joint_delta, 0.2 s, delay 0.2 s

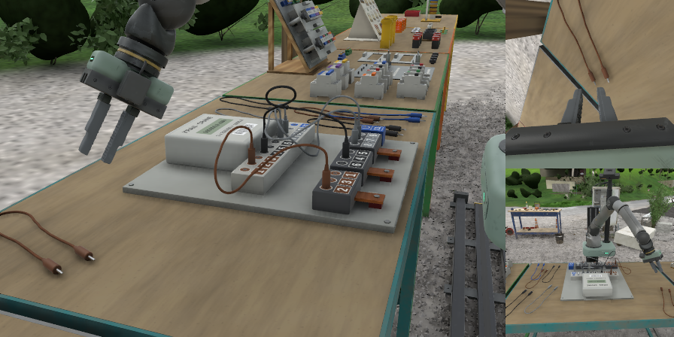R joints -25 42 0 84 35 31 42, 644 351 943, 29 45 -84, -61 -59 -53, 22. Torso joints 503. Base. Camera 205 916 1170, 33 -88 -35, -94 -35 -1

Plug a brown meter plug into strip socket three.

R408713398130328832584500 B500500500
